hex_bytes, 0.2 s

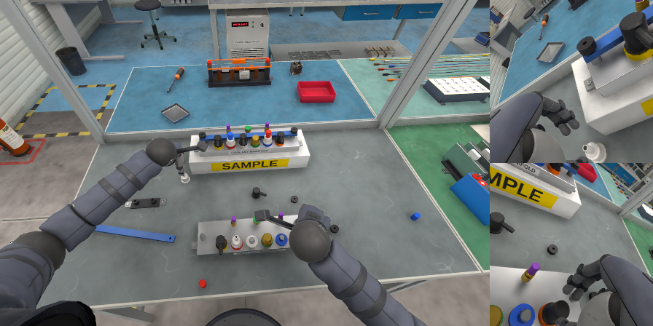R 152 601 247, 1 100 0, 45 0 89, 29, tips 14 25 124, 23 69 125, 6 69 125, -10 40 63, -21 39 59. L -219 616 480, 0 100 0, 25 0 -97, 36, tips 15 -21 124, 23 -72 125, 6 -72 125, -10 -40 66, -22 -40 59. Base. Camera 694, 0 78 63, 100 0 0

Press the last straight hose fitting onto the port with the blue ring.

80A7F97FF809803313B128008008008008008008008008008008008128047FD811800800800800800800A0F800800800800800800800800800800800800800800800800800800
